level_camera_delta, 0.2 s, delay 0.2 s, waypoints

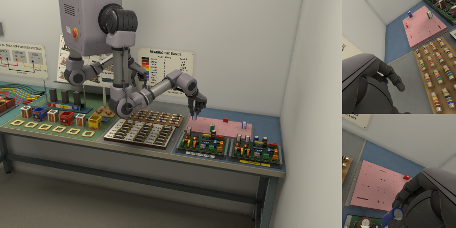R 143 703 1533, 0 100 3, 61 -2 79, 16, tips 15 31 124, 22 63 125, 5 62 125, -12 43 56, -28 40 51. L -166 688 1873, 0 100 0, -100 0 0, 22, tips 15 -21 124, 23 -72 125, 5 -44 74, -11 -40 66, -27 -38 59. Base. Camera 844, 1 42 91, 100 -3 0

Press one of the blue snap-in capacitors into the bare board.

R504509501500500500486t503528489i499485495m500483492r500500500l500500500 L499500499499500500501t500501500i499501500m500500500r500500499l500500499
